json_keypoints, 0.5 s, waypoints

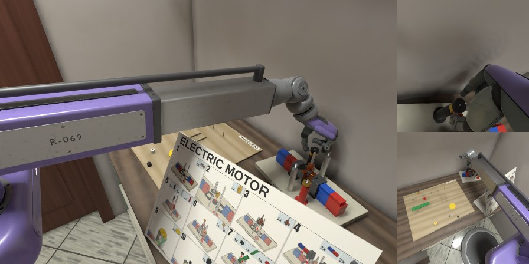R 886 -107 112, 0 -1 -100, 74 -67 0, 17, tips 14 21 122, 15 73 123, 7 35 81, -8 30 72, -18 31 64. Base. Camera 282 -422 584, 41 72 -57, 86 -51 -3
{"arm": {"points": [885.9, -106.5, 231.6, 872.1, -94.6, 111.5, 899.9, -119.7, 111.7], "thumb": [14.0, 21.3, 121.9], "index": [15.2, 72.7, 123.1], "middle": [6.8, 34.7, 80.9], "ring": [-8.4, 29.5, 71.8], "little": [-17.7, 30.6, 63.8]}, "base": [0.0, 0.0, 0.000]}

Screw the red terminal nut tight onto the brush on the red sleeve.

{"arm": {"points": [865.9, -43.5, 259.6, 850.9, -30.9, 139.5, 881.2, -57.4, 139.7], "thumb": [15.5, 20.2, 122.0], "index": [15.3, 74.8, 123.1], "middle": [6.2, 36.4, 84.8], "ring": [-8.2, 30.5, 77.2], "little": [-18.0, 32.4, 70.0]}}
